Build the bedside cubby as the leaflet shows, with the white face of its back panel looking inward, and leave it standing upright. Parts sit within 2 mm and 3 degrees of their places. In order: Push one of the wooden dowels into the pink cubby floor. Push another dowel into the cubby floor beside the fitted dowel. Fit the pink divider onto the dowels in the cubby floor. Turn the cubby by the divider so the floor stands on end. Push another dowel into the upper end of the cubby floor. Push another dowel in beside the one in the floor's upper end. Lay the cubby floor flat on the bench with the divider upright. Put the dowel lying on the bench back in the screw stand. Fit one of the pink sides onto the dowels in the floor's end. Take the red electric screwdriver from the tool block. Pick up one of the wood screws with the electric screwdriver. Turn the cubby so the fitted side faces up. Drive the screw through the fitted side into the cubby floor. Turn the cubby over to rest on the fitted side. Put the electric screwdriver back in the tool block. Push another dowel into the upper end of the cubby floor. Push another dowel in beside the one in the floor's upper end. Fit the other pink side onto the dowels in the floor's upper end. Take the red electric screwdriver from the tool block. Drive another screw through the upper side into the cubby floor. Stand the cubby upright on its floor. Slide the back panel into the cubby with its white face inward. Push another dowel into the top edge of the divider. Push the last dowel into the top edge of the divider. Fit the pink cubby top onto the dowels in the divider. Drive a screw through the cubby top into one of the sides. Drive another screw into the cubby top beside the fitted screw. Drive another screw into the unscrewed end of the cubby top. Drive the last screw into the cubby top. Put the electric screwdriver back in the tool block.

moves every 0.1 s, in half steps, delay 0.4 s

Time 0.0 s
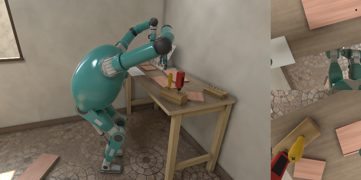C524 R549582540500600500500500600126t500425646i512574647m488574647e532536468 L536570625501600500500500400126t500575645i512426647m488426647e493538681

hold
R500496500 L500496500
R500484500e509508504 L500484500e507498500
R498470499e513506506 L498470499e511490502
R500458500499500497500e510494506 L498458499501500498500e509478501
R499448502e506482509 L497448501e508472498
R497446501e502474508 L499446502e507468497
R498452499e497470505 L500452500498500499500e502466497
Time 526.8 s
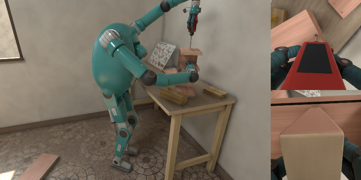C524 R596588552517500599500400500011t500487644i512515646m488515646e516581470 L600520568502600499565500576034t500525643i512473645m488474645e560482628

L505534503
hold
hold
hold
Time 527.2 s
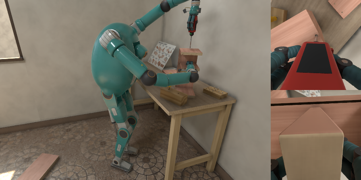C524 R596588552517500599500400500011t500487644i512515646m488515646e516581470 L600520567502600499565500576034t500525643i512474645m488474645e560482628

L504534501
hold
hold
L505534503
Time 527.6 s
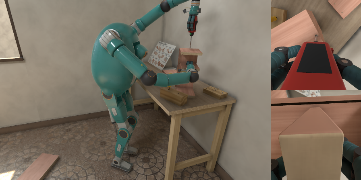C524 R596588552517500599500400500011t500487644i512515646m488515646e516581470 L600521568502600499565500576034t500525643i512473645m488474645e560482629

hold
hold
L504534501
hold
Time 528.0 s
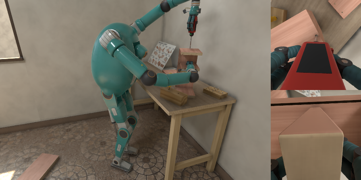C524 R596588552517500599500400500011t500487644i512515646m488515646e516581470 L600521567502600499565500576034t500525643i512473645m488474645e560482629

L505534503
hold
L505534503
hold
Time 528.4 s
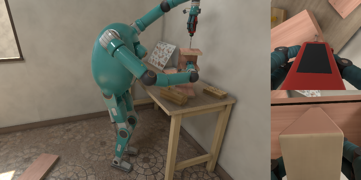C524 R596588552517500599500400500011t500487644i512515646m488515646e516581470 L600521567502600499565500576034t500525643i512473645m488474645e560482629

L504534501
hold
L504534501
L505534503
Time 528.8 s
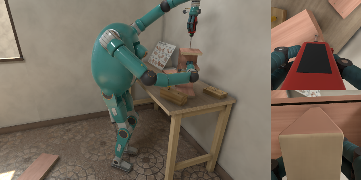C524 R596588552517500599500400500011t500487644i512515646m488515646e516581470 L600521568502600499565500576034t500525643i512473645m488474645e560482629

L505534503
hold
L504534501
hold
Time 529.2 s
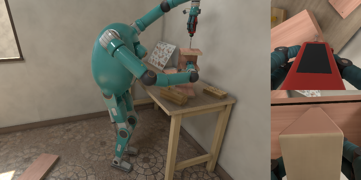C524 R596588552517500599500400500011t500487644i512515646m488515646e516581470 L600522567502600499565500576034t500525643i512473645m488474645e560482629

L505534503
L505534503
hold
L504534501
